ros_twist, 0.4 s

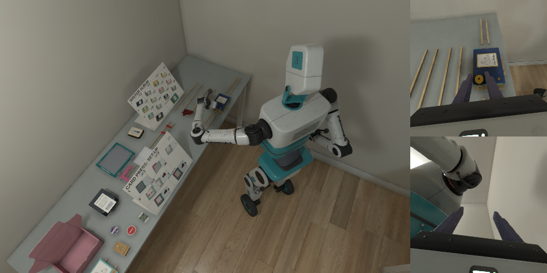R 117 -241 250, 41 18 89, 60 -79 -12, 90. L 598 174 59, 38 -53 -76, -80 -59 1, 37. Base. Camera -451 726 1487, 49 -21 -85, -48 -88 -6

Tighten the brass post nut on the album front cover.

right_twist: {linear: {x: 0.000, y: 0.000, z: 0.000}, angular: {x: 0.00, y: 0.00, z: 0.00}}
right_gripper: {position: 0.090}
left_twist: {linear: {x: 0.010, y: -0.002, z: 0.012}, angular: {x: 0.40, y: 0.52, z: 1.20}}
left_gripper: {position: 0.037}
cmd_vel: {linear: {x: 0.000, y: 0.000}, angular: {z: 0.000}}
